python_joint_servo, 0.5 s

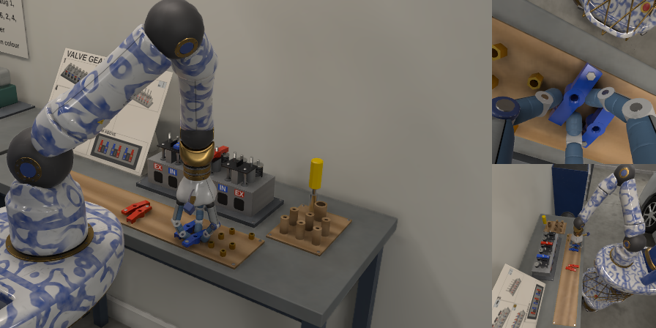R joints 64 41 49 133 -63 34 -51, 369 -119 15, 0 0 -100, 8 100 0, 24, tips 0 -23 146, 18 10 147, -14 8 147. Torso joints 553. Base. Camera -567 -798 737, 78 46 -43, 52 -85 4
arm.servo_j([1.122, 0.719, 0.856, 2.319, -1.091, 0.590, -0.892])
arm.gripper.move(0.024)
arm.move_thumb(0.000, -0.023, 0.146)
arm.move_index(0.018, 0.010, 0.147)
arm.move_middle(-0.014, 0.008, 0.147)
torso.move(0.553)
base.move(0.000, 0.000, 0.000)

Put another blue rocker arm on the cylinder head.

arm.servo_j([1.121, 0.719, 0.855, 2.319, -1.092, 0.589, -0.891])
arm.gripper.move(0.005)
arm.move_thumb(0.000, -0.019, 0.144)
arm.move_index(0.012, 0.007, 0.144)
arm.move_middle(-0.008, 0.004, 0.144)
